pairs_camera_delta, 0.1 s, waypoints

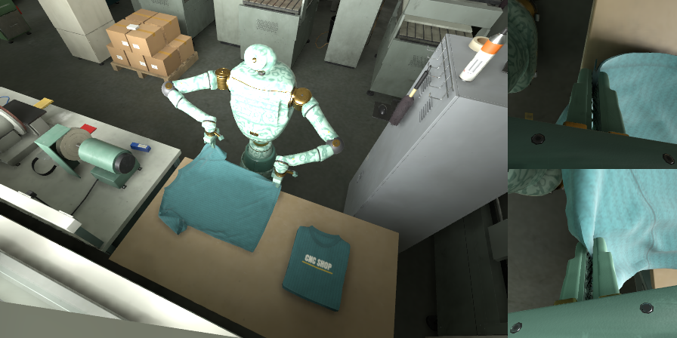R -260 -150 1535, -1 57 82, -42 74 -53, 4. L 145 98 1437, -3 63 78, -40 70 -59, 4. Base. Camera 1283, 2 -58 -81

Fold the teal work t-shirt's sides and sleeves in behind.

R: position x=-7 y=+2 z=-29 rotation rx=-0.8 ry=-0.3 rz=+0.7 grip=-1 | L: position x=-3 y=+1 z=-12 rotation rx=+1.4 ry=+0.5 rz=-0.3 grip=-2 | base forward=+0 left=+0 turn_left=+0.0
